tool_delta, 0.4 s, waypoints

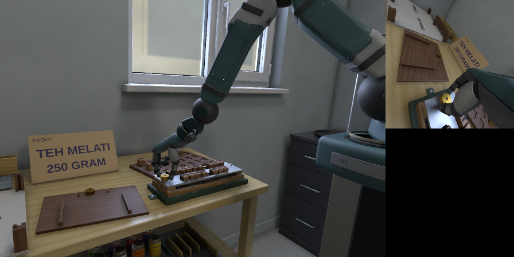R -71 297 731, 0 100 0, -93 0 37, 14, tips 14 26 125, 15 66 125, 6 45 70. Base. Camera 365, 1 20 98, 100 -5 0

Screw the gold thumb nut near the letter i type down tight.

R500500499500500499496t485504500i515497500m500500499 B500500500
